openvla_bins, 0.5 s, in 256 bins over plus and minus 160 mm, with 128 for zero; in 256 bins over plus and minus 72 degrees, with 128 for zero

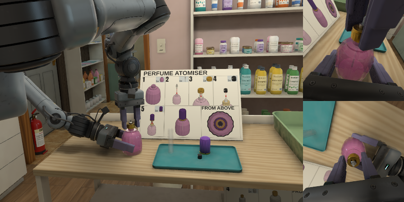R -74 84 965, 4 97 24, -93 12 -35, 38. L -68 155 981, 95 30 -4, -12 25 -96, 75. Base. Camera 420, -4 -97 -24

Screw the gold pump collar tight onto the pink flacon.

128 128 128 124 25 102 102 128 128 128 128 128 128 176 128 128 128
